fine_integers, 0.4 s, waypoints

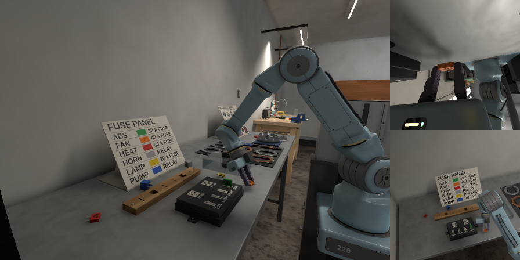R 153 -339 31, 10 53 -84, -99 16 -2, 28. Base. Camera 842 -182 323, -85 -49 -16, -50 86 2
15270,-33941,3147,-17303,20183,4860,2754,0,0,0

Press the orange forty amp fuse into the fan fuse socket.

18715,-34784,7454,-21015,17829,1188,67,-10,-2,0
